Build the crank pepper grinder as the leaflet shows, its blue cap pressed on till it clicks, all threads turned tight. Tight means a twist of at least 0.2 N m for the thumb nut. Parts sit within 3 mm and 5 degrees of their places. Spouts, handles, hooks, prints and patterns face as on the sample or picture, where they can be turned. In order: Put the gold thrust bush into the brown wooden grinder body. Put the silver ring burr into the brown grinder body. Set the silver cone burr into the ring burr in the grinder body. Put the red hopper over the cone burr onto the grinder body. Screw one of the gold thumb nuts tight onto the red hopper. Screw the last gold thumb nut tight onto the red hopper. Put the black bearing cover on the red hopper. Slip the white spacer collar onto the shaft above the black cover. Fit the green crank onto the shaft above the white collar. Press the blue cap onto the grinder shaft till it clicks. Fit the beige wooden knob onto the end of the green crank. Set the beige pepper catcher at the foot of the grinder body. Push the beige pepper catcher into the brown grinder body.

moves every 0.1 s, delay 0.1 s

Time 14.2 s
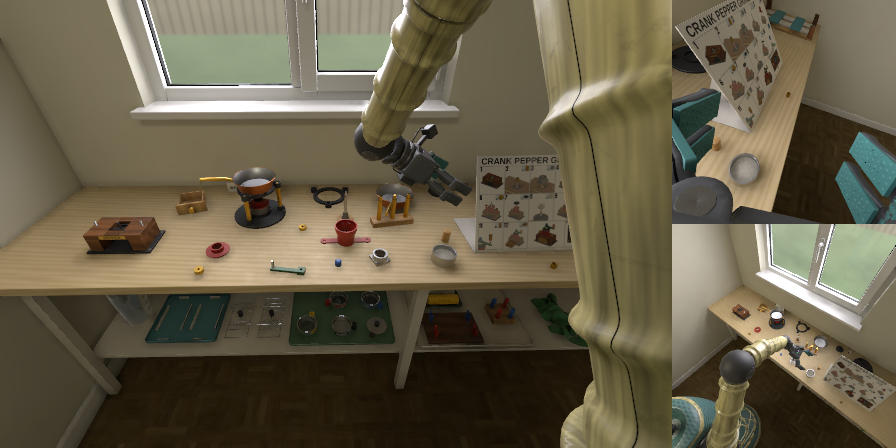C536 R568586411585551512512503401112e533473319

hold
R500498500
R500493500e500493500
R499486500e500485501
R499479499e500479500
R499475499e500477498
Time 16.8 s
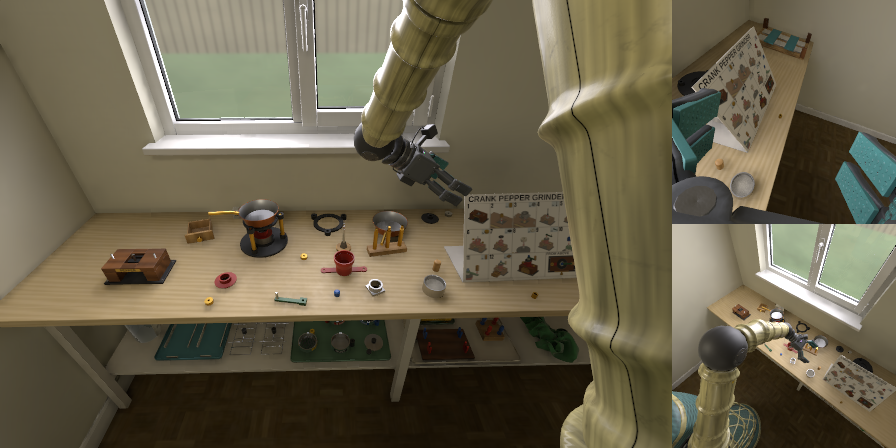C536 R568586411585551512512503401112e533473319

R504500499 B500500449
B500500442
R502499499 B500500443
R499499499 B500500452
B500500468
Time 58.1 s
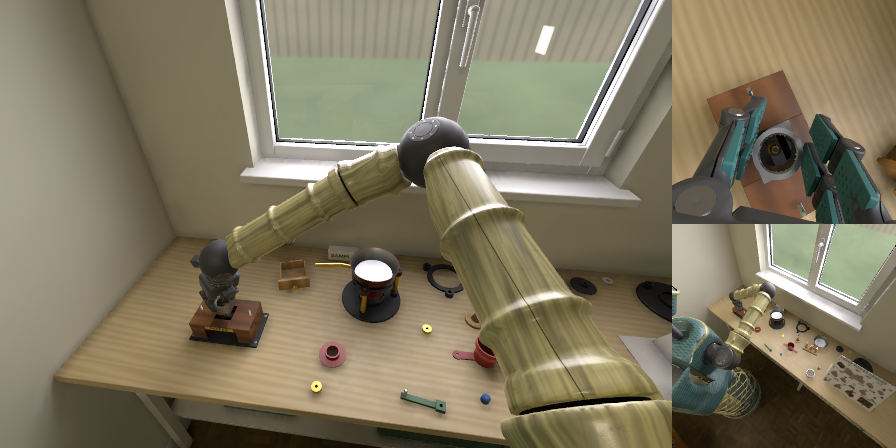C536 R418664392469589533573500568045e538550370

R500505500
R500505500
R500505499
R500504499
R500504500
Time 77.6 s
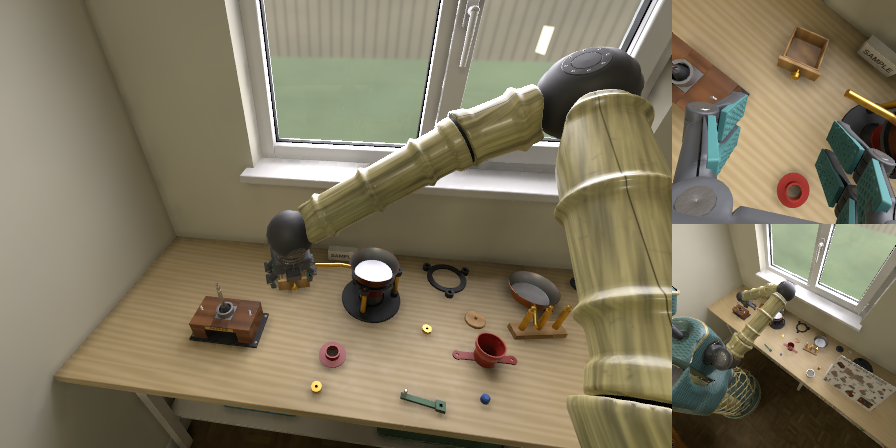C536 R473637386489589544597501522085e581524359

R560511496497523499500
R560510496497523499500
R560510496497523499500
R560510496497524499500
R561512496497525499500
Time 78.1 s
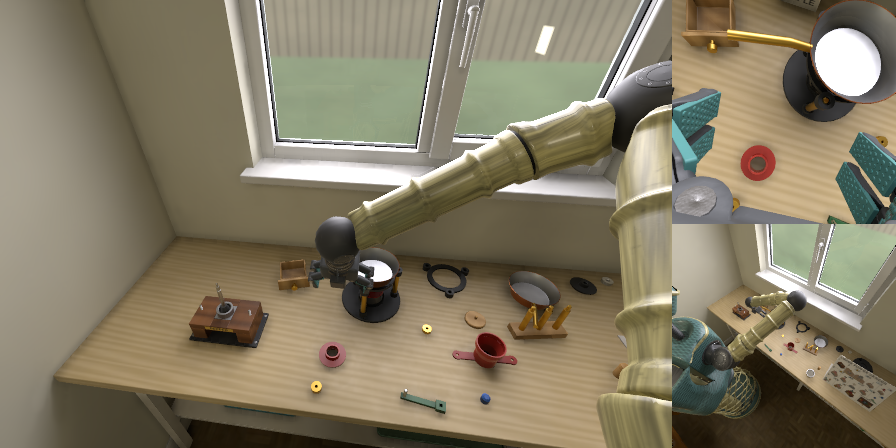C536 R505642384507592540598501481112e602527352

R560512496497525500500
R560511496498525500500e543513480
R560511496498525500500e543516478
R560511495498524501500
R560511495498524501500
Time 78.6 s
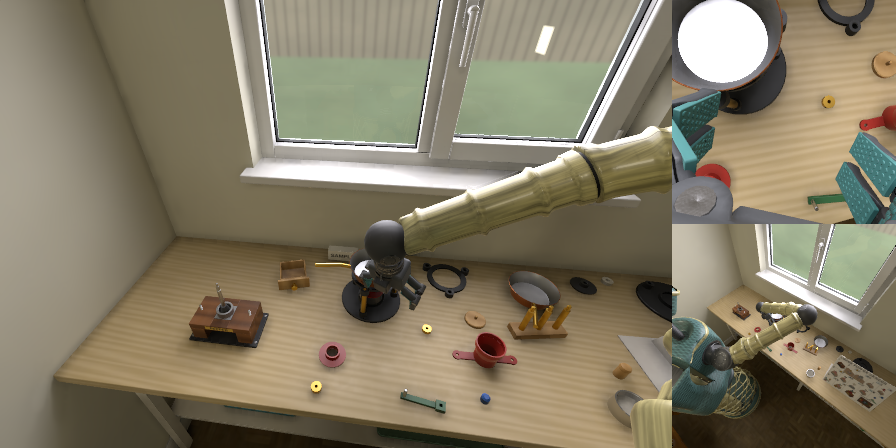C536 R537647381521593529580501440112e625534342

R560511493498523500500
R559512491498523501500
R558512488498522501500
R558512486498521501500
R557512484499520500500
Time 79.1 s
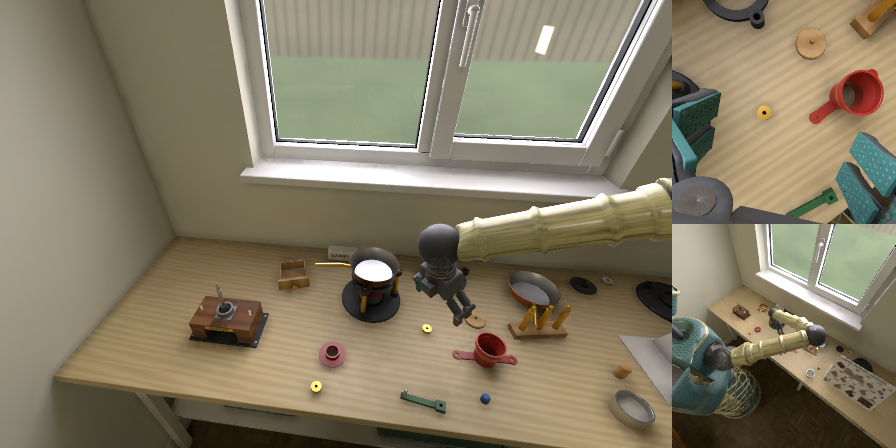C536 R569653376527595516549500413112e648543323

R556512482499519500500e541533452
R552511481499517500500
R546511482500515500500
R537509486500511500500
R527506488500508500500
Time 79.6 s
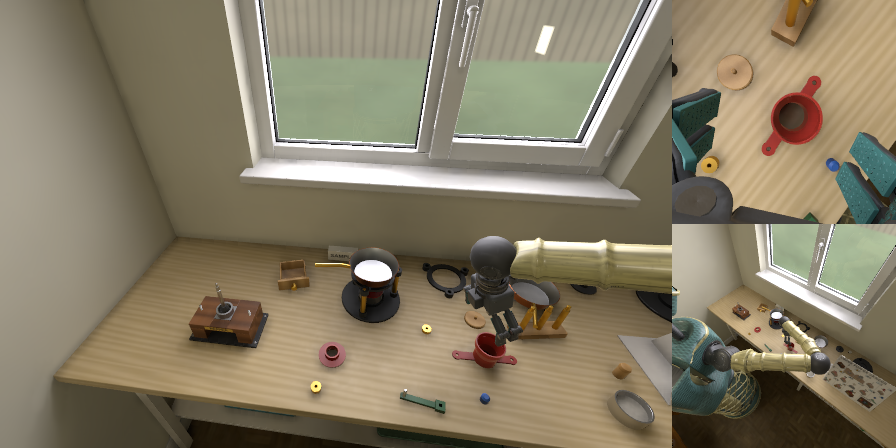C536 R595659367528596506520500402112e668561298

R516503492500505499500
R507502496
hold
hold
hold
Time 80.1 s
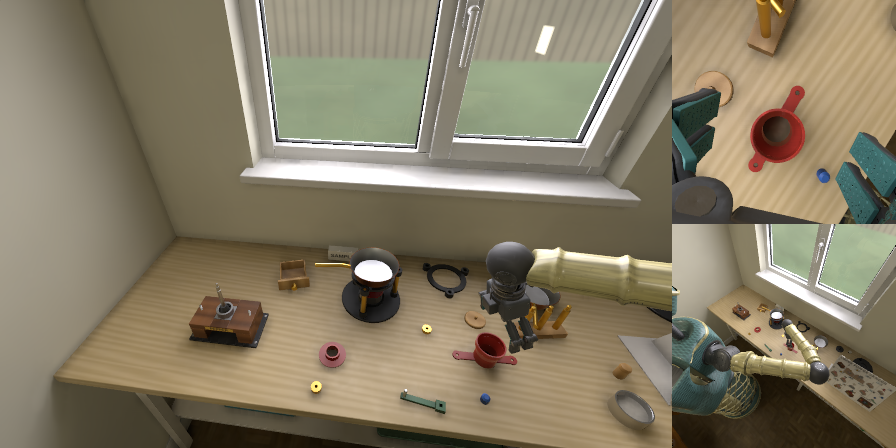C536 R602661364528596504514500401112e673568288

R501506500500500500483
R502513500
R502519499500500499500
R503523499
R502524500
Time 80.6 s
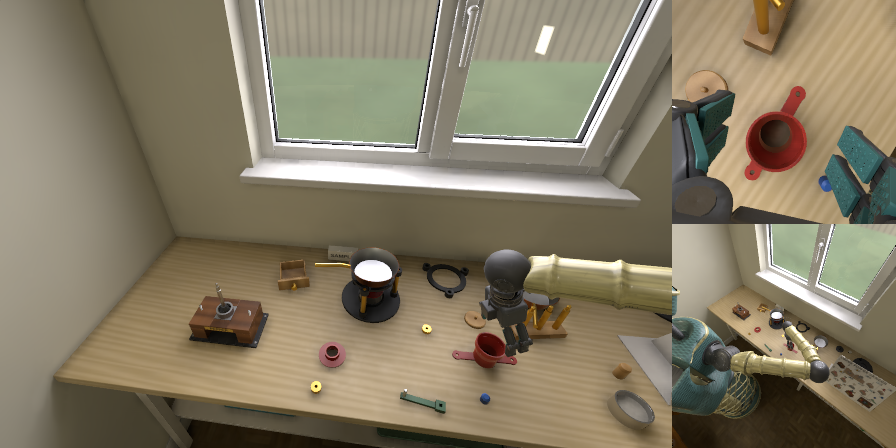C536 R603667364529596504514500401095e672568290

R501525500
R499522499
R499518500
R499514500
R499510500
